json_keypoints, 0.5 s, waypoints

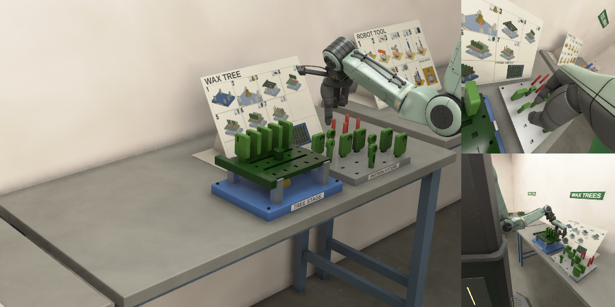R 234 -501 168, -3 -7 -100, -45 -89 8, 9, tips 20 36 149, 21 76 150, 8 52 89, -14 48 79. Base. Camera 1071 1332 863, -26 -89 -38, -96 28 2
{"arm": {"points": [237.3, -492.3, 287.8, 240.6, -488.0, 167.1, 227.5, -514.1, 169.3], "thumb": [19.6, 35.8, 148.9], "index": [20.8, 76.2, 149.8], "middle": [7.6, 52.4, 89.2], "ring": [-13.5, 48.2, 79.3]}, "base": [0.0, 0.0, 0.000]}

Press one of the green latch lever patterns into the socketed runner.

{"arm": {"points": [142.6, -475.6, 251.3, 143.1, -474.4, 130.4, 146.3, -503.5, 133.7], "thumb": [19.8, 35.9, 148.9], "index": [21.4, 75.5, 149.8], "middle": [7.8, 52.6, 88.7], "ring": [-13.5, 48.3, 78.7]}, "base": [-0.2, 0.0, 0.000]}
